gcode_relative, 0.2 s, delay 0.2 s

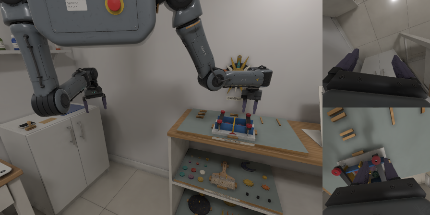R 236 -692 120, -1 0 -100, -62 -78 1, 42. L 359 200 148, 0 0 -100, -50 87 0, 94. Base. Camera -567 -134 456, 94 -6 -33, -8 -100 -4

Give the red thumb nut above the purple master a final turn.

T1 G91 G1 X-0.2 Y-0.4 Z0.0
